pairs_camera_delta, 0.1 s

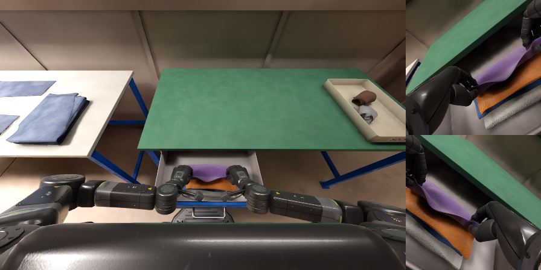R 128 208 654, -12 48 87, -12 -88 46, 0, tips 16 45 122, 20 61 126, 4 58 125, -13 54 121, -28 55 109. L -67 207 654, 12 47 87, -12 88 -46, 0, tips 17 -46 121, 24 -61 126, 4 -57 125, -13 -52 122, -28 -54 109. Base. Head 0 54. Camera 1415, 0 -57 -82

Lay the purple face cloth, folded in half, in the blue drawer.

R: position x=+0 y=+0 z=+0 thumb thumb_x=+2 thumb_y=+15 thumb_z=-7 index index_x=+0 index_y=-14 index_z=-5 middle middle_x=+1 middle_y=-4 middle_z=-2 ring ring_x=+0 ring_y=+4 ring_z=+1 little little_x=+0 little_y=+4 little_z=+0 | L: position x=+0 y=+0 z=-1 thumb thumb_x=+0 thumb_y=-14 thumb_z=-7 index index_x=-3 index_y=+14 index_z=-5 middle middle_x=+1 middle_y=+4 middle_z=-2 ring ring_x=+0 ring_y=-5 ring_z=+0 little little_x=+0 little_y=-5 little_z=+0 | base forward=+0 left=+0 turn_left=+0.0
